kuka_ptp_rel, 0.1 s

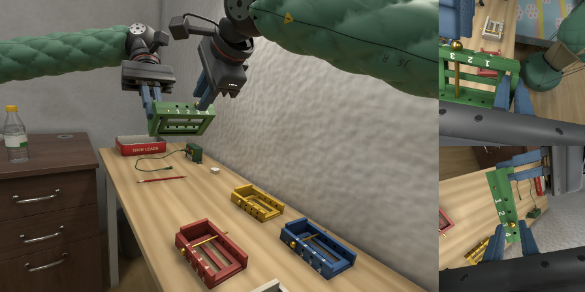R joints 103 56 -77 122 -93 66 -59, 714 -142 311, 54 46 -71, 55 45 71, 24. L joints 97 28 -78 91 139 -91 111, 698 -47 273, -55 -45 -71, -64 77 1, 9. Torso joints 459. Camera 257 -266 350, 95 16 -28, 19 -98 10

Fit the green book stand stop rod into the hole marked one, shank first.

R: PTP_REL {A1 -0.29, A2 -0.35, A3 -0.16, A4 -0.13, A5 -0.51, A6 -0.21, A7 0.21}
L: GRIP(0.0)
